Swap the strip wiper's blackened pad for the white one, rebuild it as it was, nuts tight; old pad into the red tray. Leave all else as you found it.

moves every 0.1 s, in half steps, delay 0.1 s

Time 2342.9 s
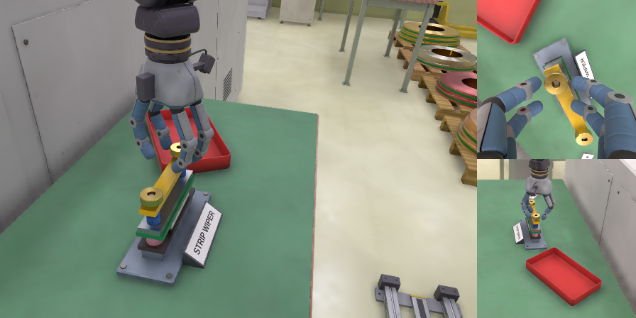C533 R481576372500600500583500444034t519475647i518526647m482526646r482474646e537456322

Rt500505500i500495500m500495500r500505500
Ri500495500m500496500r500504500
Rt500503499i500497499m500497499r500503499
Rt500507497i500491497m500492497r500508497
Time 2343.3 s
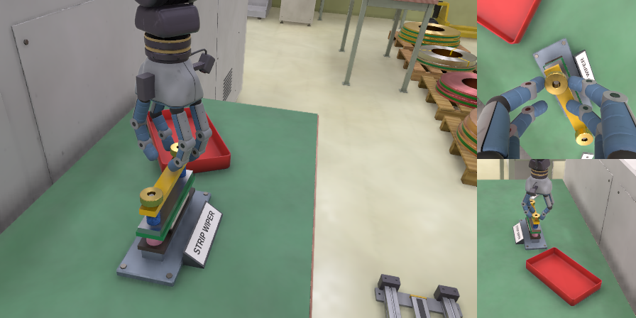C533 R481576372500600500583500445027t519479647i518522647m482520646r482480646e537456322

Rt500512495i500485494m500487495r500513495
Rt500513495i500484494m500487495r500513495
R500500500500498500500t500513495i500483494m500490496r500510496
R502500498500490500500m500495499r500505499
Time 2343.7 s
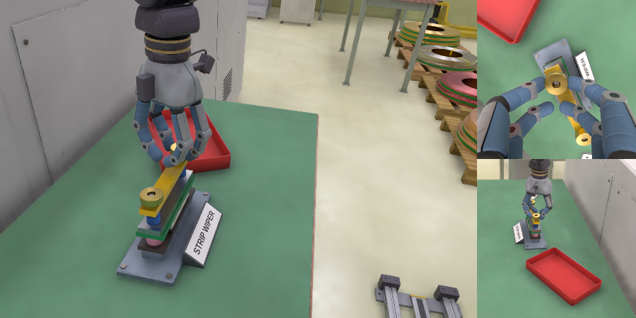C533 R481576372500600500583500445024t519480646i518521646m482507642r482492642e537456322

R504500498500480500500
R506498497500460500500
R510500497500438500500
R514500496500412500500t499511497i500486496m500499500r500501500
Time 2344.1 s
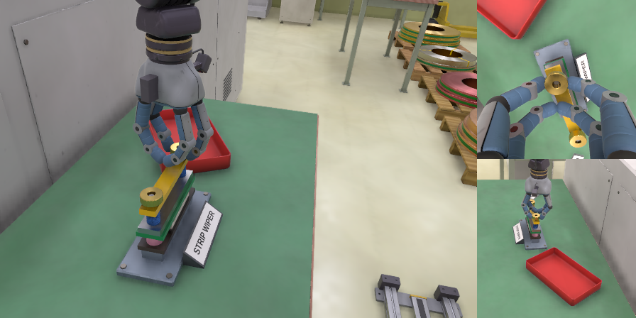C533 R482576372500600500593500463024t519480646i518520646m482507642r482493642e537456321

R516498498502394500500t499510497i500487496m500501500r500499500
R518498502502384500500t499510497i500488496
R517500506502382500500t499508498i500489497m500503501r500497501
R515500510500382500500t499507498i500491498m500504502r500496502
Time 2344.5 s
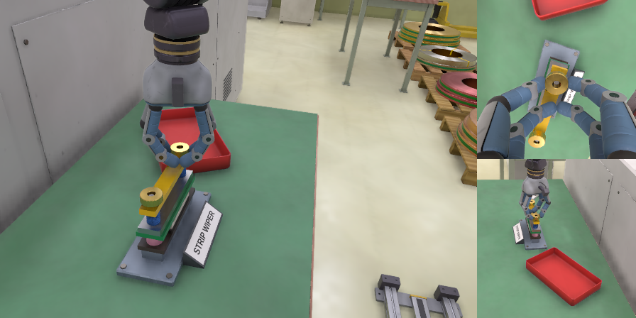C533 R485576372500600500594500534025t519480647i518521646m482508643r482492642e539455321

R515500510500382500500t499506498i500492498m500504502r500496502
R512500515500380502500i500493498m500504501r500496501
R508500515500380500500t499504498i500494498m500504501r500496501
R504500518502380500500r500496501
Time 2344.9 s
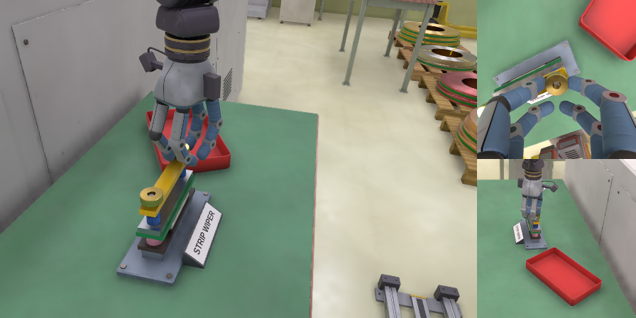C533 R487576374500600500548500588025t519480647i518521647m482511644r482488644e540455322

R500500518502382500500t500506498i500491497m500500499r500500499
R498500518502382500500t500509497i500486496m500494498r500506498
R492500517500382500500t500512496i500483494m500490496r500510496
R490498515500382500500i500482494
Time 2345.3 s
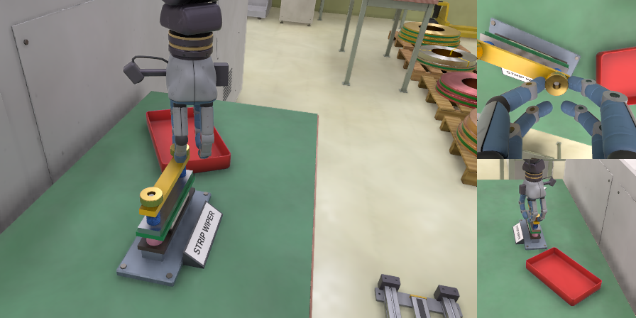C533 R487576377500600500468500595025t519480646i518521646m482512644r482487644e540456323

R489500513500382500500i500484494
R485500510502380502500t499511497i500485495m500499500r500501500
R483500508502380502500t499510497i501487496m500501501r500499501
R483498506502380500500t499509497i501489496m500502501r500498501
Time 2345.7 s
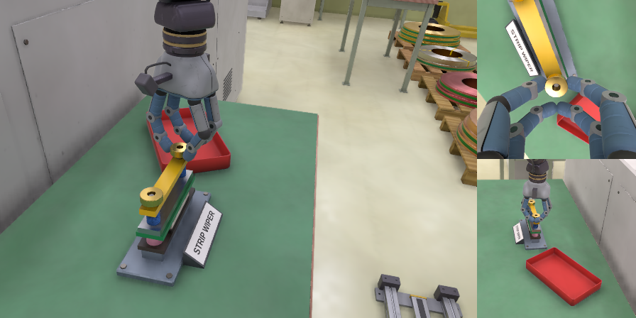C533 R484576380500600500405500531024t519480647i518520646m482507642r482493642e538457325

R482500500502380500500t499508497i501491497m500504501r500497501
R482500498502380500500t499506498i501494498m500505502r500495502
R483500492500382500500t499505499i501495499m500506502r500494502
R485500490500382500500t499506498i501493498m500503501r500497501
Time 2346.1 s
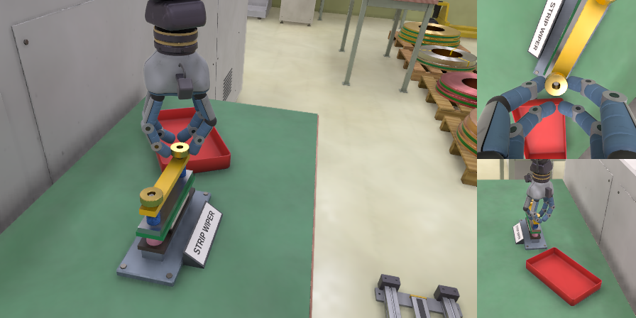C533 R481576380500600500413500450025t519480647i518521646m482511644r482489644e536458326

R486500485500382502500t499508497i501491497m500499499r500501499
R490500483502380502500i501490497m500497499r500503499
R492498483502382502500t499510497i501489497m500496499r500504499
R498498480502382500500t499512496i501486495m500494498r500506498
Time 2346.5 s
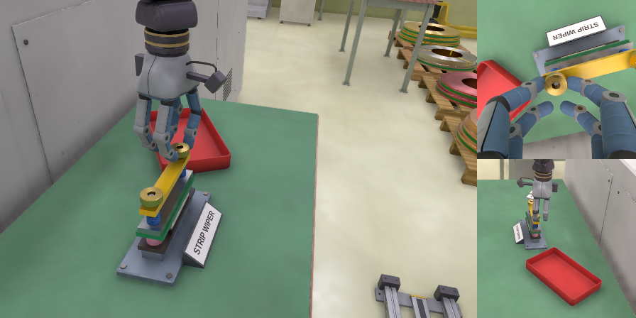C533 R479576377500600500468500405025t519480647i518520646m482512644r482488644e535458325

R500500482500386500500i501485495
R504500483500404500500i501487496m500497499r500503499
R505500489500428500500t500510497i501489497m500501501r500499501
R503500494500460500500t499509497i501491497m500503501r500497501
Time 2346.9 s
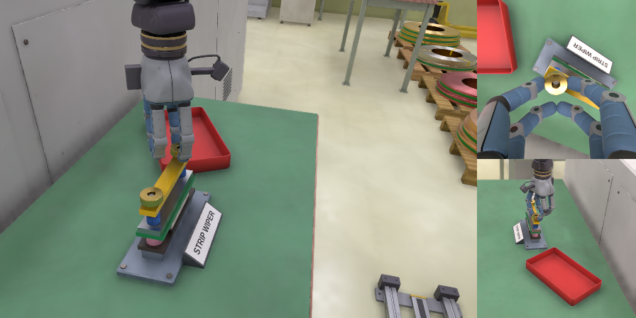C533 R479576374500600500548500412024t519480647i518520646m482507643r482493643e536457322

R502500498500484500500t500507498i501492498m500504502r500496502
Rt499506498i501494498m500505501r500494501
Rt499505498i501495498m500505501r500495501
R500500500500502500500t500504499i501496499m500503501r500497501
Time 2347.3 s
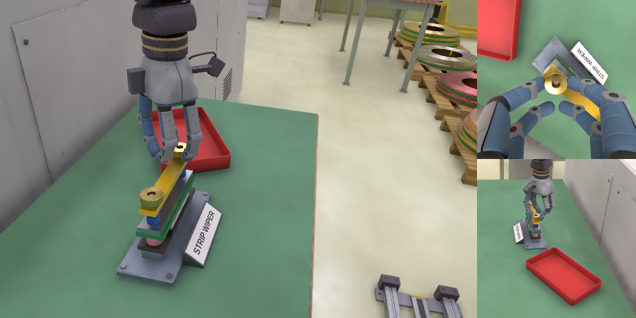C533 R480576373500600500558500419025t519480647i518520646m482511644r482489644e536457322

R500500500500506500500t500502500i500498500m500499500r500501500
R498500500500514500500t501500500i500500501m500497499r500503499
R498500502500528500500i500501500m500498499r500502499
R497500506500544500500t500499500
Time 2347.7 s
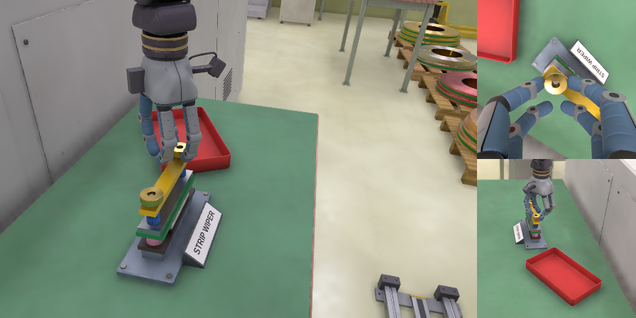C533 R479576373500600500552500415027t519478647i518521647m482512644r482488644e536457322

R497500510498570500500i500501499m500501500r500499500
R498500514498592500500t500497499i500503499m500503500r500497500
R500500516498604500500t500494499i500507500m500511501r500490501
R502500516500606500500t500493499i500507500m500514502r500487502
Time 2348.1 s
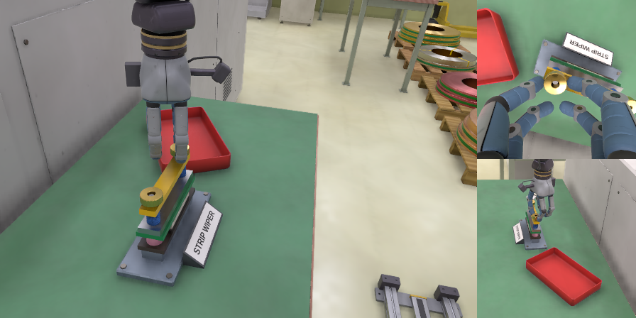C533 R479576376500600500503500400031t519476647i518523646m482513644r482487644e535458324

R506502515500608498500t499497500m500513502r500488502
R508502515498608498500i500501500r500492502
R510502513498608500500m500504501r500495501
R511498511500606500500m500502501
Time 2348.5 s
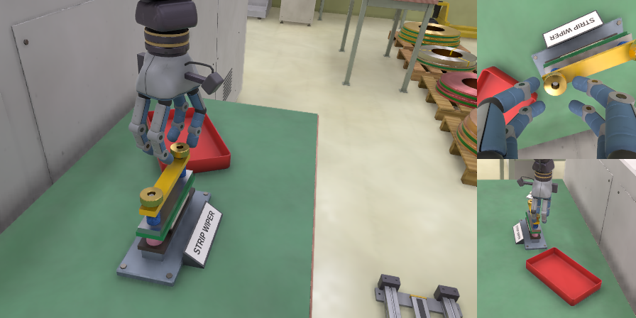C533 R480576379500600500433500425041t518472647i518529646m482526646r482474646e536458326

R513498507500606500500
R517500504500606500500
R516502502498608500500
R516500500498608500500
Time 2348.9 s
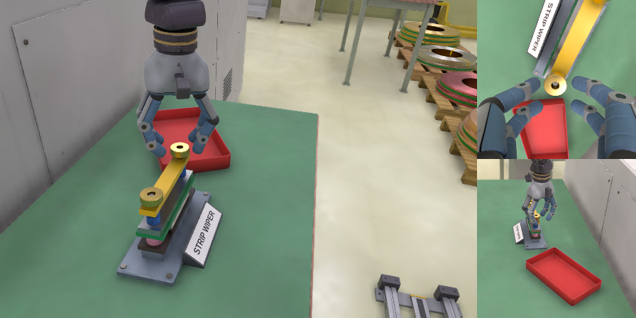C533 R483576380500600500400500490040t518472647i518528646m482528647r482472646e537458326

R516500498498608500500
R515500494500606498500
R513502490500606498500
R511500489500600500500
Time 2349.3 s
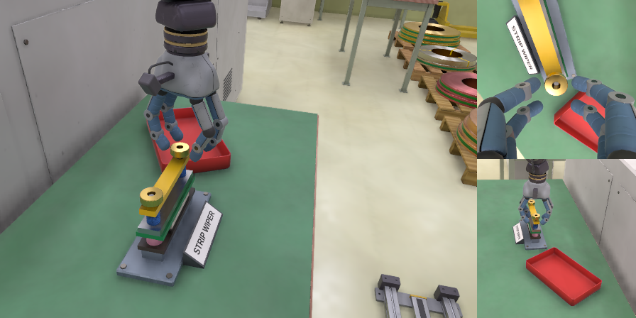C533 R486576379500600500421500561040t518472647i518528646m482528647r482472646e539457325

R507498493500566500500
hold
R500500498500504500500
hold
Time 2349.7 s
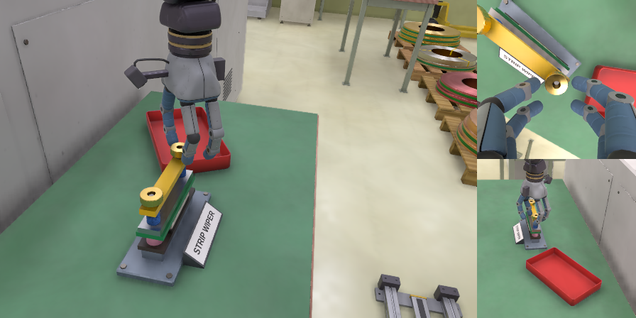C533 R487576378500600500450500586040t518472647i518528646m482528647r482472646e540456324

hold
Rt500502500i500499500m500498500r500501500
Rt500505500i500496500m500495500r500505500
Rt500505500i500492500m500495500
Rt500505500i500496500m500495500r500505500
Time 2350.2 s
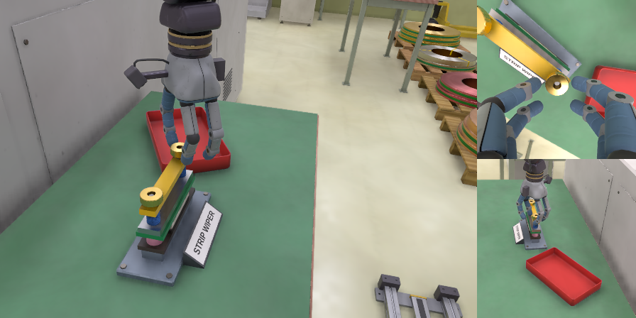C533 R487576378500600500449500586035t518475647i518526646m482525647r482474646e540456324

Rt500505500i500496500m500495500r500505500
Rt500505500i500501500m500495500r500505500
Rt500501500i500498500m500498500r500501500
Rt500504498i500492498m500493497r500506498
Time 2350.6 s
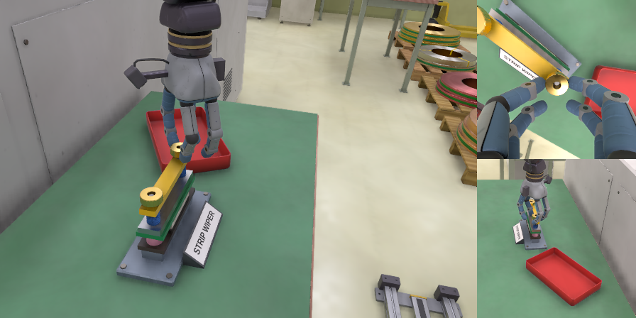C533 R487576378500600500449500586027t518480647i518523646m482520647r482480646e540456324

Rt500509496i500485495m500488495r500511495
Rt500511495i500484494m500486494r500514494
R500500500500498500500t500510496r500510496
R498500502500490500500t500512496i500483494m500494498r500506498
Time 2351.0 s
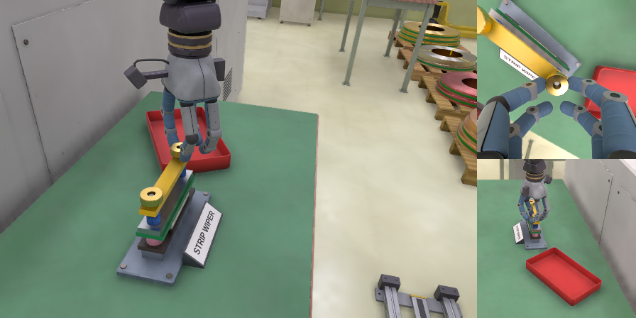C533 R487576378500600500449500586024t518481646i518521646m482508642r482491642e540456324

R498500504500478500500i500483495r500503500
R497500506500460500500
R493500507500440500500
R489500507500416500500
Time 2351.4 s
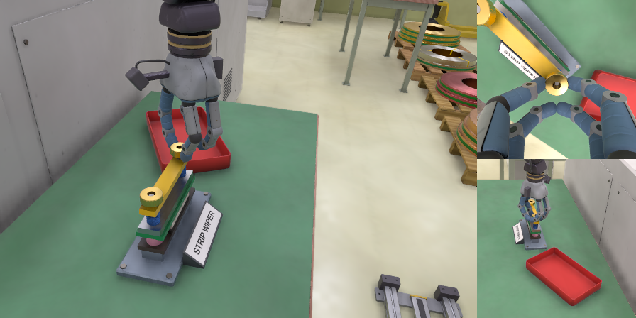C533 R487576379500600500433500574024t519481646i518521646m482506642r482493642e539456325

R487500508500400500500t500511497i500484495m500498500
R485498508502392502500t499510497i500486495m500499500r500501500
R485498508502390502500t499509497i500487496m500500501r500499500
R484500502502390500500t499508497i500489497m500501501r500498501
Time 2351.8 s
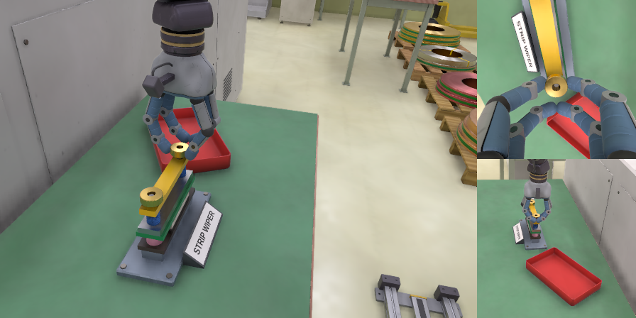C533 R484576380500600500401500515023t519480647i518520646m482507642r482493642e537458325

R484500502502390500500t499507497i501492497m500503501r500497501
R483500496500390500500t499507498i501493498m500504501r500496502
R485500492500388500500t499506498i501493498
R485500490502388502500t499508498i501491497m500501500r500499500
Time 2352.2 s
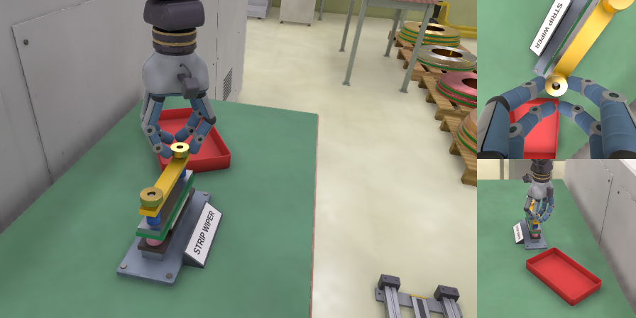C533 R481576379500600500418500442025t519480647i518520646m482510643r482489644e536458326

R490500485502390502500t499510497i501489496m500497499r500503499
R492498485502390502500t499511496i501487496m500496498r500504498
R496500482500390500500i501488496
R498500482500390500500t499510496i501489496m500499499r500501499
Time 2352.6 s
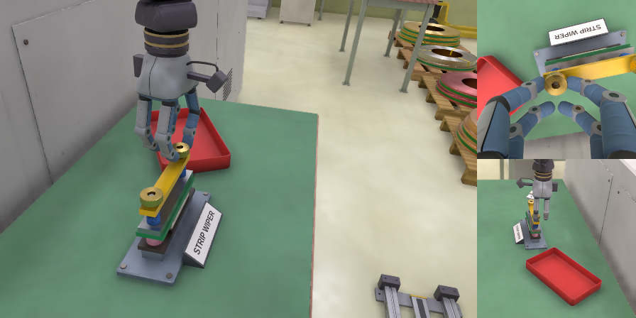C533 R479576377500600500473500404024t519480647i518520646m482508643r482491643e535458324

R498500484500394500500t499509497i501490497m500501501r500499500
R502500486502410500500t499507498i502492498m500503502r500497502
R505500489502430500500t500510497i502489496m500500501r500500501
R503500494500460500500t500512496i502486495m500497499r500502499
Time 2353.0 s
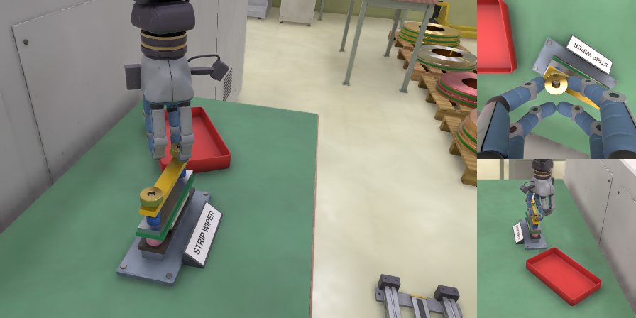C533 R479576374500600500548500412025t518479647i518520646m482509643r482490643e536457322

R502500498t500511497i502488496m500497499
Rt499509497i502490497m500500499r500500499
R500500500500500500500t499508497i502491497m500502500r500498501
Rt499506498i501494498m500502501
R500500500500506500500t500502499i500498499m500500501r500500501
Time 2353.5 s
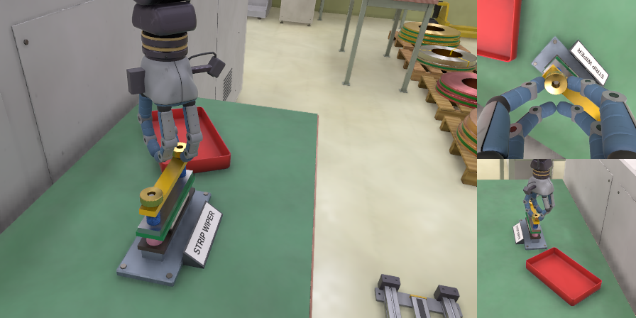C533 R480576373500600500558500418024t519480647i518520646m482508643r482491643e536457322

R500500500500514500500t501500500i500499500m500499500r500501499
R498500502500528500500t500499500i500501500m500499499r500501499
R497500506500544500500m500500499r500500499
R497500510500574500500t500499500i500501500m500502500r500498500
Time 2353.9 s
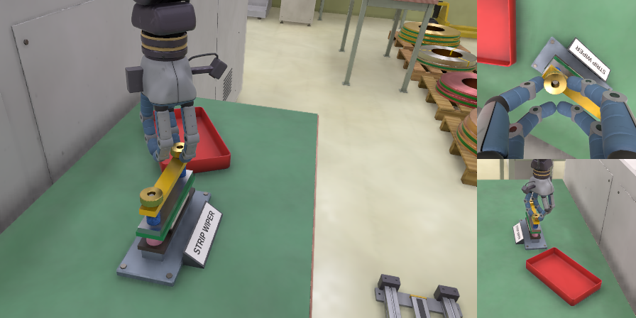C533 R479576374500600500546500411028t519478647i518521646m482507643r482492642e536457322

R498500514498598500500t500498500i500503500m500504501r500496501
R500500518498612500500t500494499i500507500m500511502r500489502
R502500518498616500500t500493499i500508500m500516503r500485503
R506500517500616500500t500496500i500505500m500515503r500486503
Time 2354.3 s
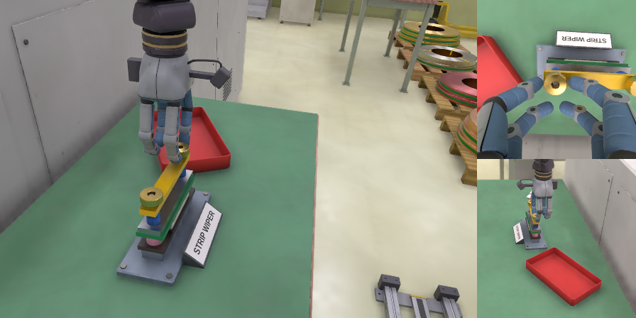C533 R479576377500600500480500402036t519474647i518525646m482514644r482485644e535458324

R510500515500616498500i500501500m500511502r500490502
R514500513498616498500t500501500
R513500511498616500500r500497501
R515500506500616500500
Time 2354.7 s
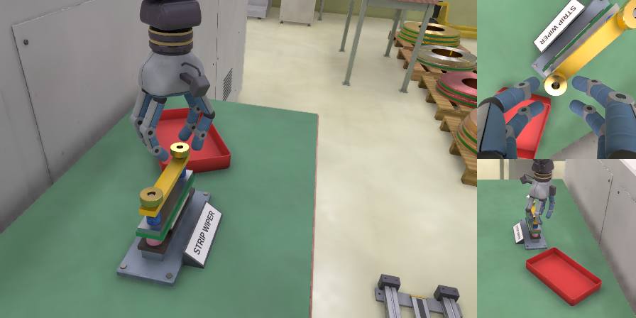C533 R481576380500600500410500457041t519471647i518528646m482527646r482473646e536458326

R516500502500616500500m500501500
R518500500500616500500
R518502498498616500500
R515502494498616500500
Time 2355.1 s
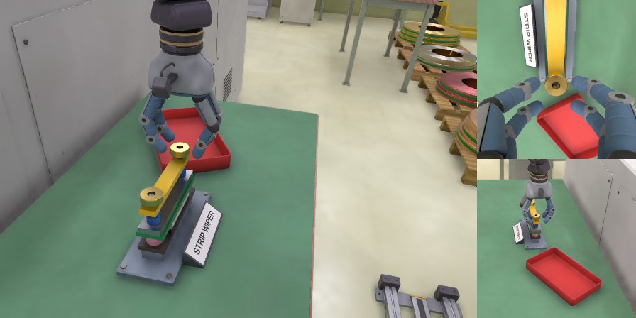C533 R485576380500600500407500536040t519472646i518528646m482527646r482472647e538457325

R515500490498616500500
R513498486500616500500
R508500485500616500500
R504502481498616498500
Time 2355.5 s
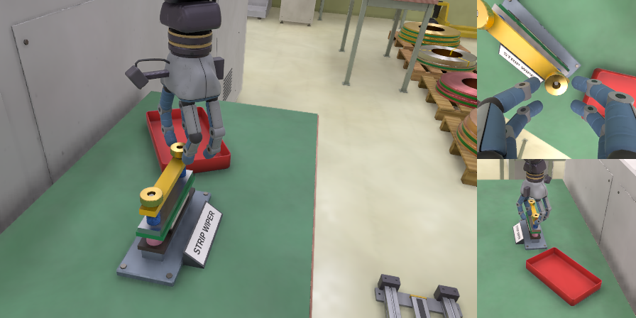C533 R487576378500600500453499588040t519472646i518528646m482528646r482472647e540456324

R502500482498616498500
R500500482498616500500
R496500484500616500500
R492500485500616500500
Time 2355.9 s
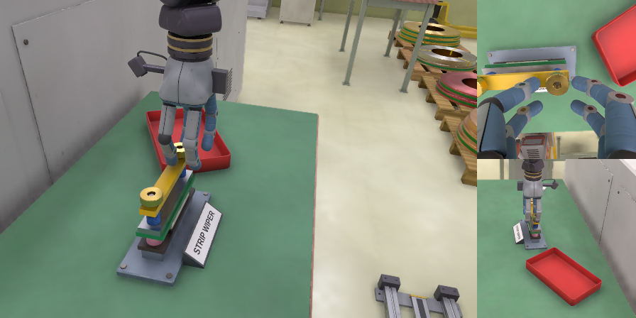C533 R487576374500600500541500591040t519472646i518528646m482528646r482472647e540455322

R488500487500616500500
R487500489498616500500
R485500492498616500500
R483500494498616500500
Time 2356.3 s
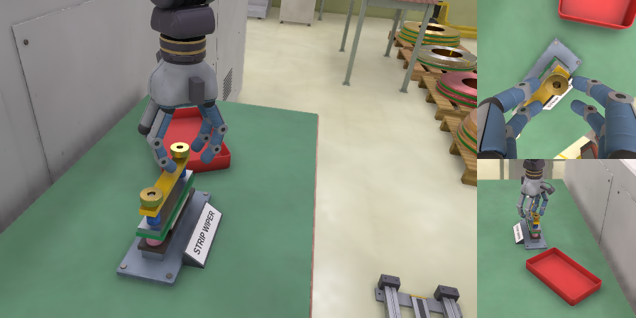C533 R485576372500600500594500533040t519472646i518528646m482528646r482472647e539455321

R482500498500616500500
R482500502498616498500
R484500504498608498500
R490500503500570500500
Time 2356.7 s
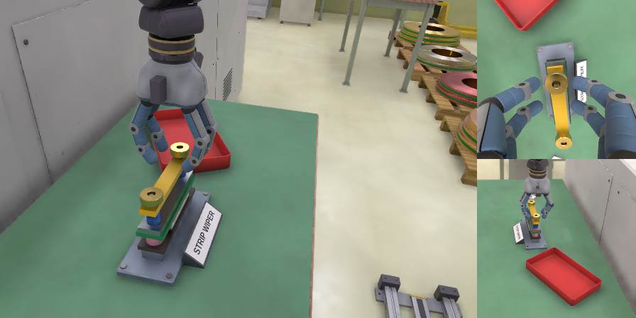C533 R481576372500600500590500456040t519472646i518528646m482528646r482472647e537456321

R496500502500530500500
R500500500500506500500
hold
Rt500501500i500499500m500499500r500502500
